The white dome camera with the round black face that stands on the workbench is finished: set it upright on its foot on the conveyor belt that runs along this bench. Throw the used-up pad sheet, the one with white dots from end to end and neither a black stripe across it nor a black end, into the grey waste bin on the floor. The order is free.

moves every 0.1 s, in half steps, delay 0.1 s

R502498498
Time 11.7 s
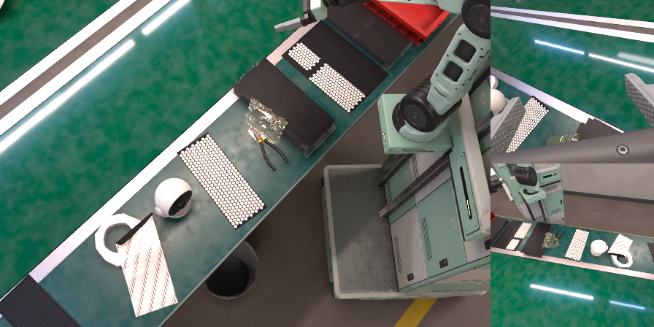C569 R536776465415553501508510599110e635698413

R492506487500496500500
R480516468500492500500
R463530446500486500500
R453540427502480500500
R444548416502476500500
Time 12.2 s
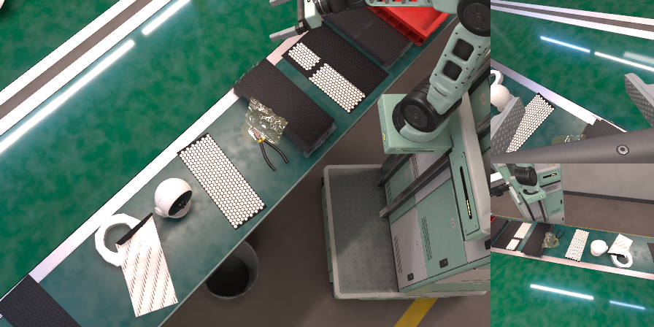C569 R529781456416553494499510600110e631699416

R441550414502476502500
R441552412500476502500
R441552410500476500500
R441552412500476500500
R441552410502474500500
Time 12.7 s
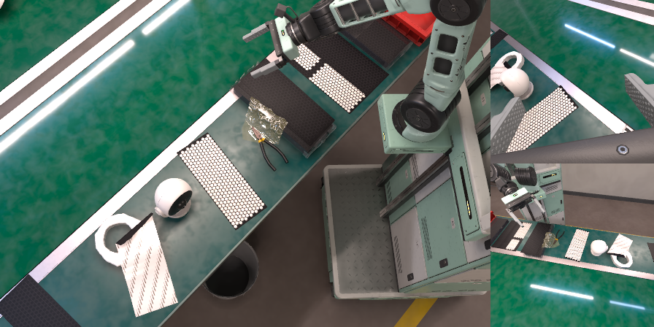C569 R514794435418553478479509597110e617702424

R443552412502476500500
R443552414500476502500
R445552412500476502500
R443552414500476500500
R443552414502476500500
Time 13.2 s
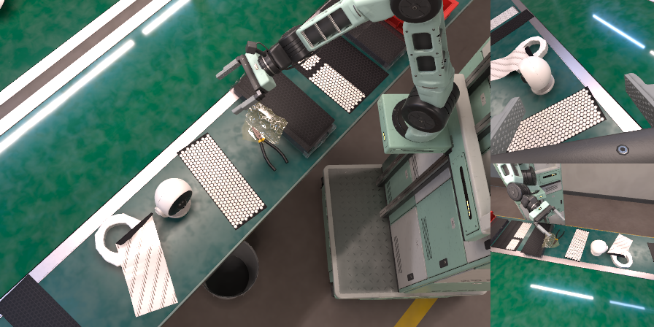C569 R500808414425553462459508591110e598710429

R443554414502476500500
R446554416500476502500
R448554416500476502500
R446554416500476500500
R446552416502476500500
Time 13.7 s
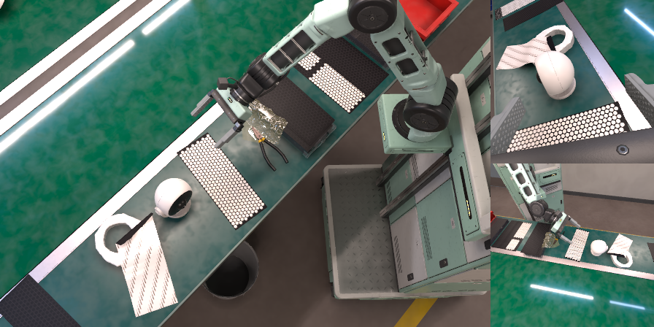C569 R486822393434554447441508581110e578724430

R446554418502478500500
R450552421500478502500
R456544431500482502500
R466534448500486500500
R480520466500490500500
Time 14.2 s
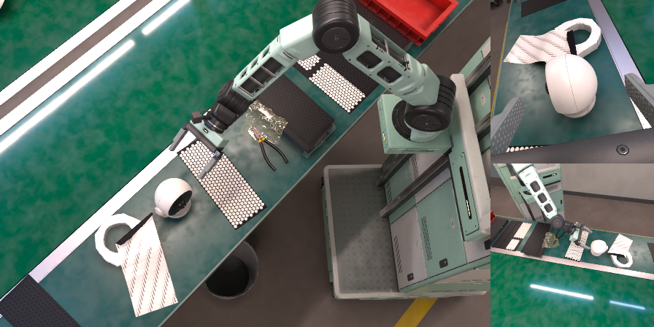C569 R474834376444554437428507569110e563739427

hold
hold
hold
R502498498
hold
hold
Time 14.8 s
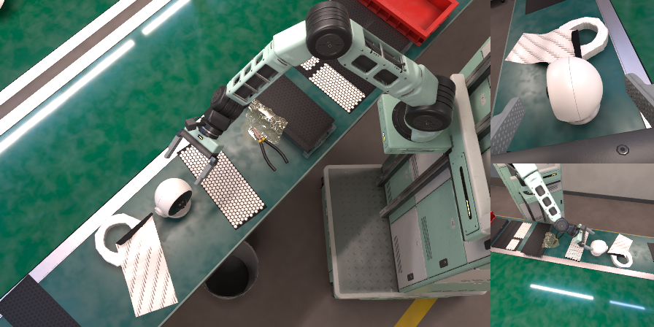C569 R472835374446554436427507568110e561741426

R504496498
hold
hold
hold
R504518498502502500500
R505544493
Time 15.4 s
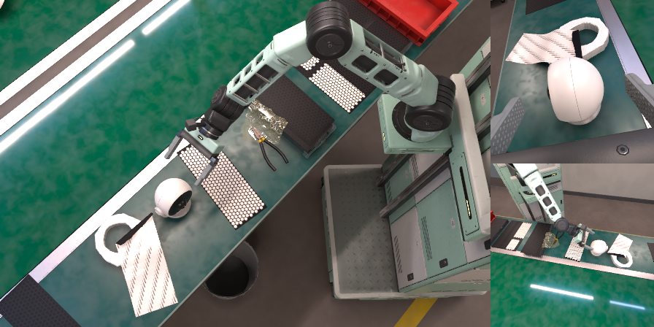C569 R473835374445554436427507568110e561742426

R505574489500504500500
R503586488500504502500
R498584482
R489570475500502502500
R480556470
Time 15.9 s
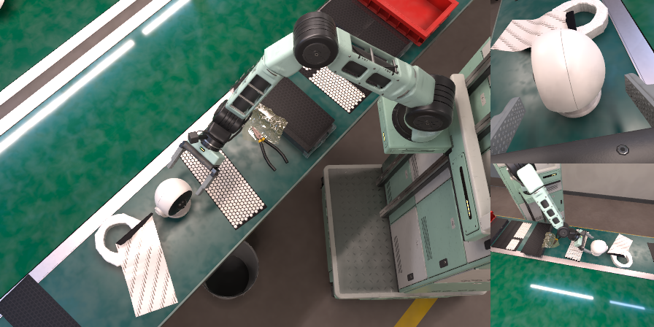C569 R472854371444554437429506570110e553755425

R474544465
R472534467
R474524469
R484512482
hold
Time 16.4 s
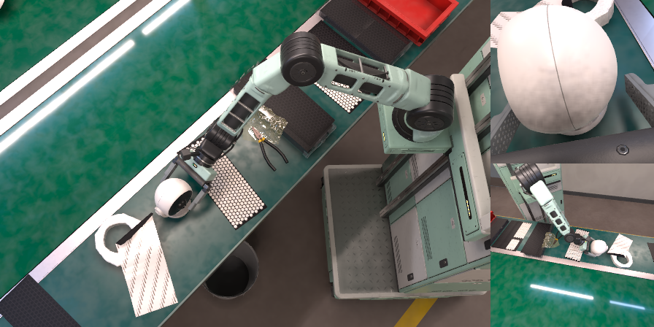C569 R466863363443554438429506570110e548765420

hold
R502498500500502500460
R502498500500502500460
R502498500500500500460
R502498500502500500460
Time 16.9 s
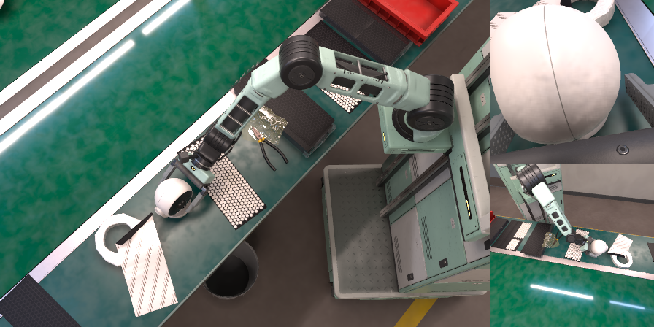C569 R466864363443554438430506571085e548765420

R502498500502500500490
R502498498500500500490
R502498498500500500490
hold
hold
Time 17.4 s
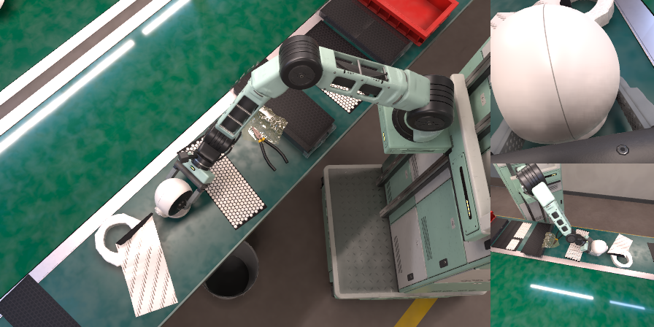C569 R466864363443554438430506571084e548765420

hold
hold
R500476502
R495454511500502500500
R476442537500514502500
R461454565500524502500
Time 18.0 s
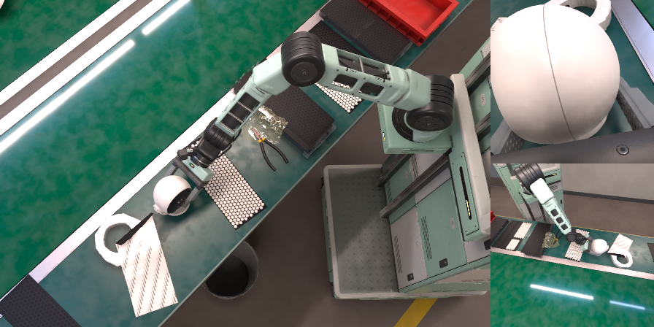C569 R464857366441554440432506573084e550760421

R448472587498530502500
R441486598498534500500
R438494602500536500500
R439494600500536502500
R440496602500536502500
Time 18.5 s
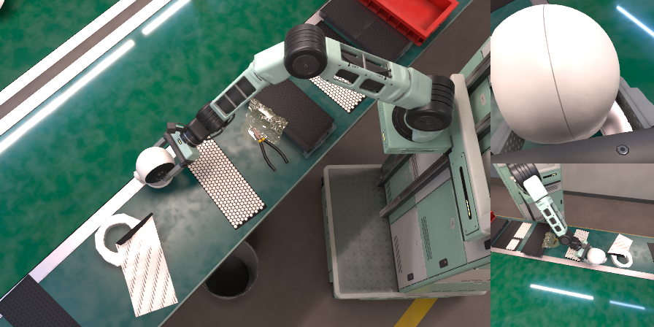C569 R450854389427554459455506589084e551761425

R439498600500536502500
R439496600500536500500
R441496598500536502500
R449506593500532502500
R457516576500528502500
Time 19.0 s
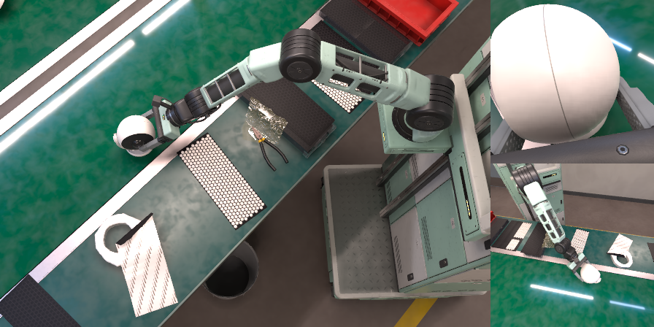C569 R435855413418554482483506598084e548767425

R474530549500518500500
R488536518
R498532502
R502524498
R502512498500500502500
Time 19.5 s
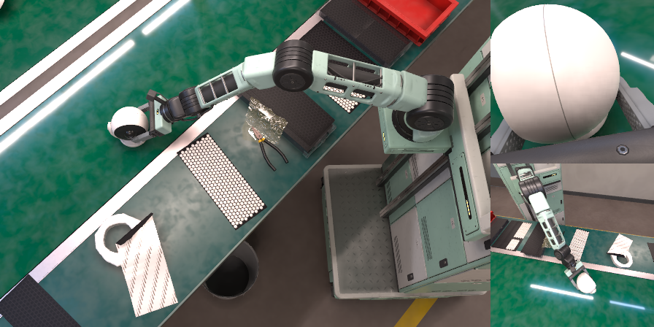C569 R431863419417554488490506599084e546776423

hold
hold
R502500498500500500526
hold
hold
hold
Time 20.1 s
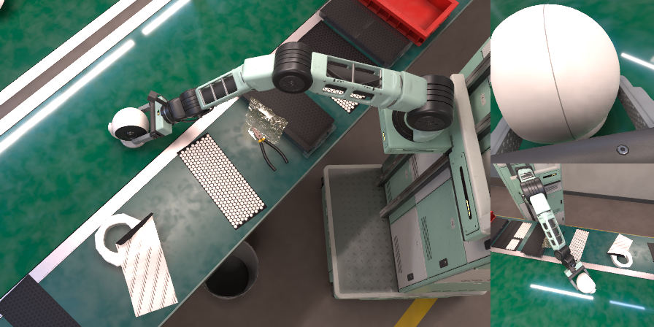C569 R431864419417554488490506599110e546777423

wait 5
R502496502
hold
hold
R502498498
hold
R514490500
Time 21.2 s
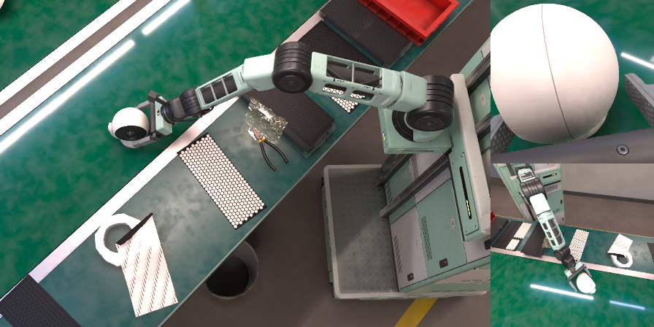C569 R432864419417554488490507599110e546777423

R535476504
R561458507
R584446508
R599442502502494500495
R609448487504486498500
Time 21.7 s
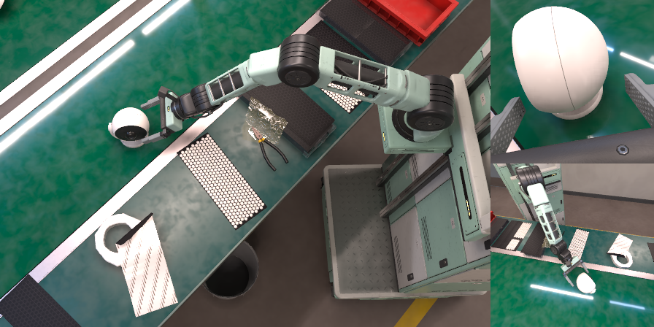C569 R444856421416554488490506599110e551758421

R611462469504476498487
R609478453506468497500
R610488441505460495479
R609490437505458495500
R607492437505458495492
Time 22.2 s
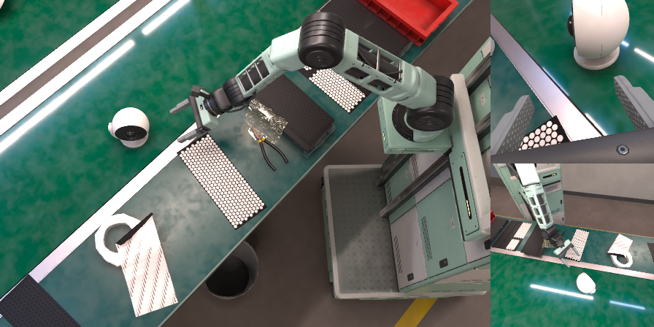C569 R470849412422556472467503594089e560741423

R607492437506458497500
R596494444506462497496
R575494455504470498500
R549496470502480498500
R524498483
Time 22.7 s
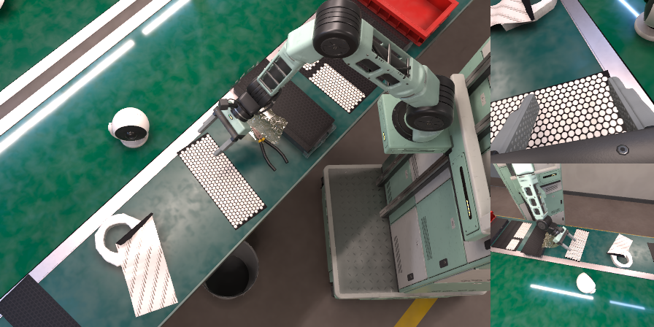C569 R492848399435560453442500581077e566734423

hold
hold
R502498500
R502502500
R498518496
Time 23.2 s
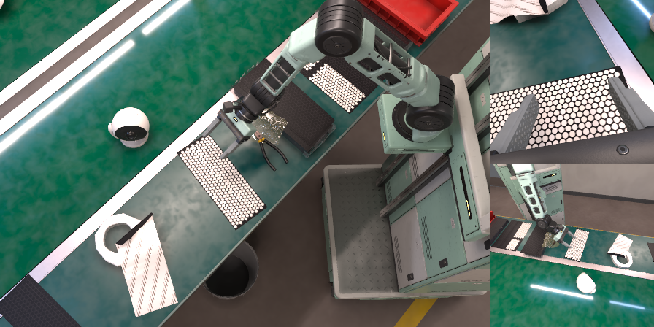C569 R494848398436560451439500580077e566734423

R491540491
R486562488
R482572486
R486564488
R489548491
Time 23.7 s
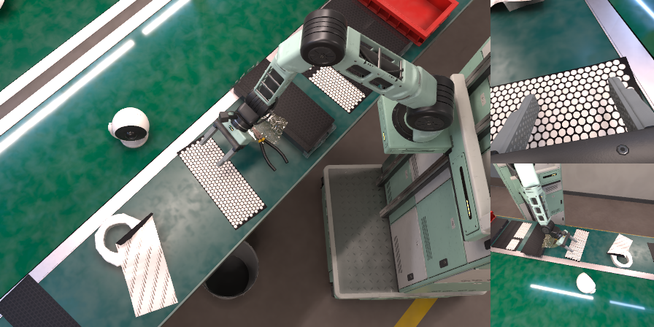C569 R491862395436560451439500579077e557746423

R493534493
R495530493
R495526493
R495524495500500500484
R500516498
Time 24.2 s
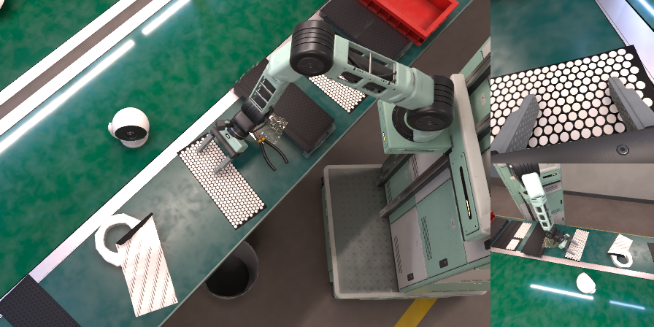C569 R489870394436560451439500579077e553754422

R502504500500500500465
hold
R500504500502500500490
R502502500502500500490
R502502502502500500490
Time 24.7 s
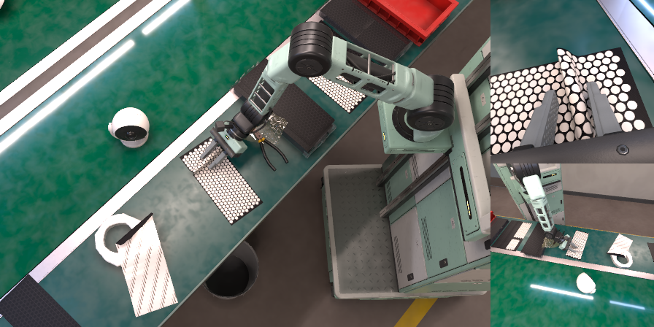C569 R488870394436559451439500579032e553754422

R502504500502500498490
R502504500502500498490
hold
R502502502500502500490
R502502502500502500490
R502504500502500500490
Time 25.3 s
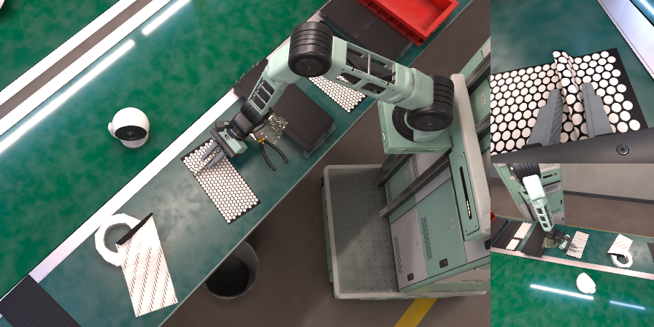C569 R488870394436559451439500580022e553754422

hold
R502500502
R500480500500502498494
R496454497500502500494
R491420491500500500500
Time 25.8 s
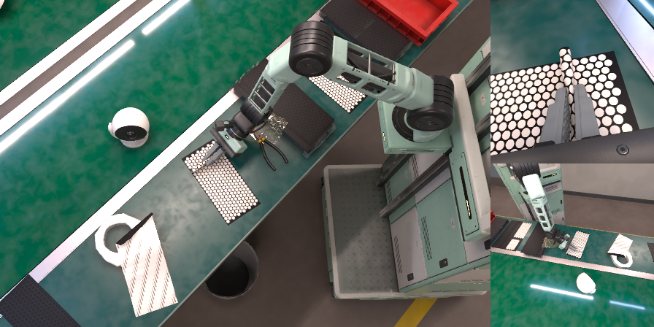C569 R488867393436560451440500580005e554751422

R489400489
R487390490502500500495
R486386488
R486386486
R486386488
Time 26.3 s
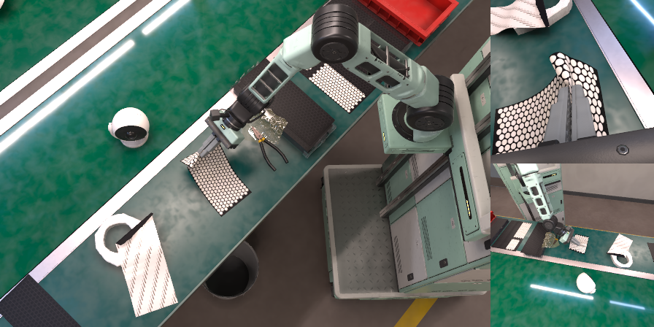C569 R484841391436560452440500580002e566733421

R486386488
R487386490
R488390487
R488396487
R489414491
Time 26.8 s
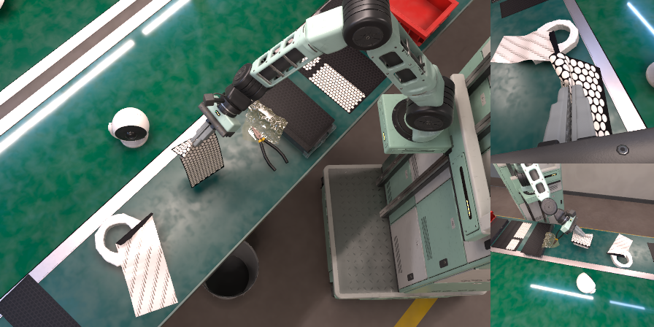C569 R481814388436560452439500580002e580720420

R493438493
R497466494
hold
R502496498
hold
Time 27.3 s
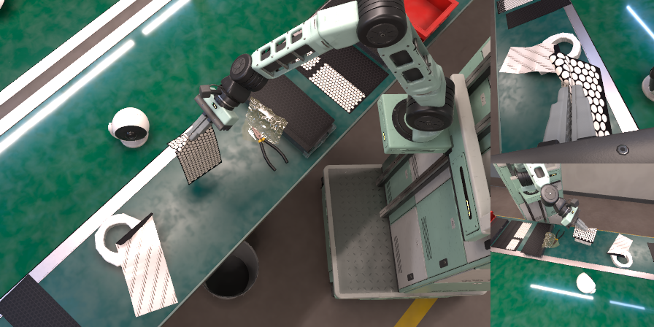C569 R480806387436560452439500580002e583717419

hold
hold
hold
hold
hold
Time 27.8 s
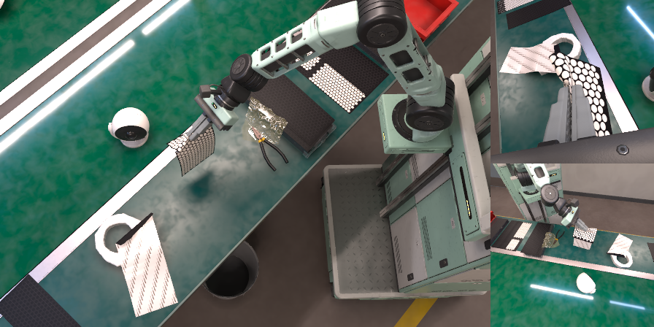C569 R480806387436560452439500580002e583717419

hold
hold
R505496473
R510492444500498500500
R516490412
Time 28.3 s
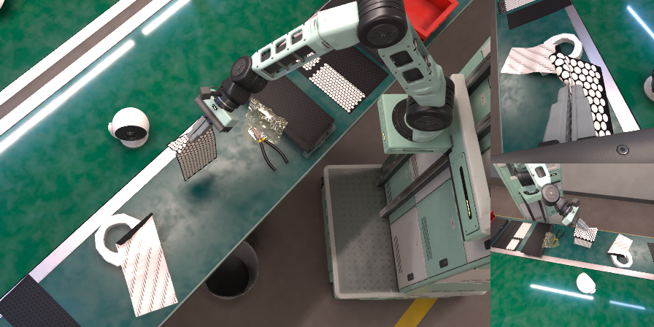C569 R480806382437560451439500579002e583717417

R518488397502496498500
R521488385
R520488383502496498500
R522488381
R520488381502496500500
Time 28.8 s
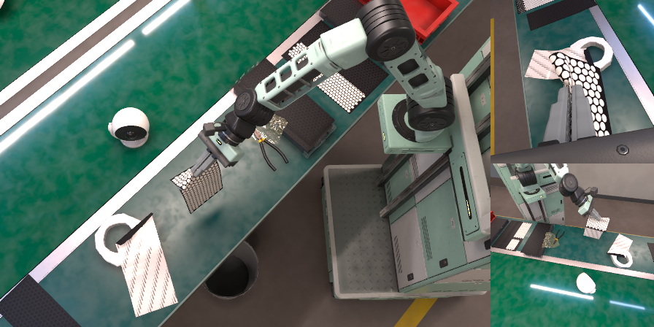C569 R484804356439562450437500578002e584716407

R520488379502496500500
R520488381502496500500
R520488381e494510452
R518486383502496498500e505508427
R519486385e520506399
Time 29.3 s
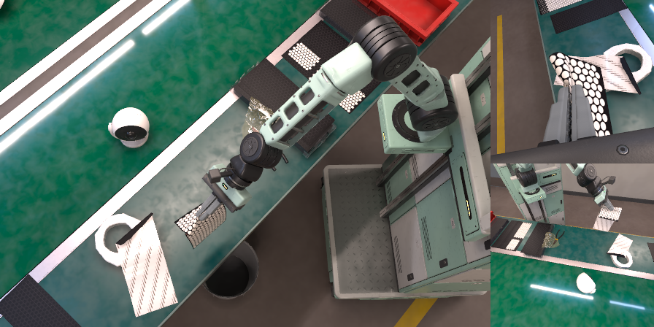C569 R489801327441563449435499576002e583717395

R521486385502496498500e534508381
R520488397e534512397
R512490434e524512433
R508492465
R504496485
